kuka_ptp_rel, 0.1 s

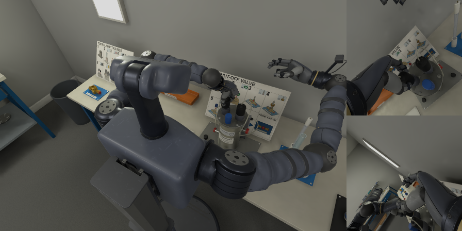R joints 63 41 -39 60 144 -82 15, 586 -204 488, -55 83 1, 83 55 0, 49, tips 15 15 124, 23 79 125, 6 79 125, -10 40 67, -21 39 60. L joints 92 16 -88 110 56 -86 81, 484 -57 336, 0 0 -100, -97 26 0, 31, tips 16 -22 125, 25 -66 126, 6 -71 126, -10 -43 56, -22 -41 51. Torso joints 767. Base. Camera -184 -274 1034, 51 43 -75, 53 -84 -12

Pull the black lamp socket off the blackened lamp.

R: PTP_REL {A1 -0.04, A2 0.05, A3 0.02, A4 0.11, A5 0.02, A6 0.04, A7 0.02}
L: PTP_REL {A1 1.36, A2 -0.06, A3 1.39, A4 -0.23, A5 1.87, A6 -0.97, A7 -0.71}
L: GRIP(16.5)
L: SET_thumb({thumb_x -2.0, thumb_y 10.0, thumb_z 4.0})
L: SET_index({index_x 0.0, index_y -6.0, index_z 1.9})
L: SET_middle({middle_x 0.0, middle_y -5.0, middle_z 2.0})
L: SET_ring({ring_x 0.0, ring_y 1.0, ring_z 2.0})
L: SET_little({little_x 0.4, little_y 0.5, little_z 2.4})
